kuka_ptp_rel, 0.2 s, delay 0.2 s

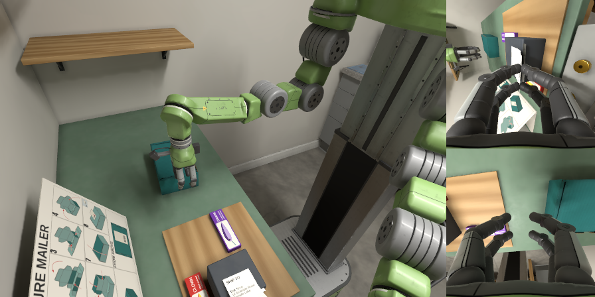R joints -5 10 75 18 133 130 -127, 587 -151 976, 0 0 -100, -9 -100 0, 30, tips 18 -23 146, 18 22 147, -18 22 147, -18 -22 146. L joints 30 34 31 16 107 -143 -59, 562 267 942, -1 -85 -53, 1 53 -85, 0, tips 19 7 146, 18 -5 146, -18 -7 146, -18 5 146. Torso joints 750. Base. Camera 735 372 1550, -37 -68 -64, -89 45 4

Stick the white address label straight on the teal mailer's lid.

R: PTP_REL {A1 0.03, A2 -0.11, A3 0.02, A4 0.07, A5 0.05, A6 -0.07, A7 0.02}
R: GRIP(30.0)
L: PTP_REL {A1 0.08, A2 -7.07, A3 9.01, A4 4.00, A5 1.68, A6 1.30, A7 7.05}
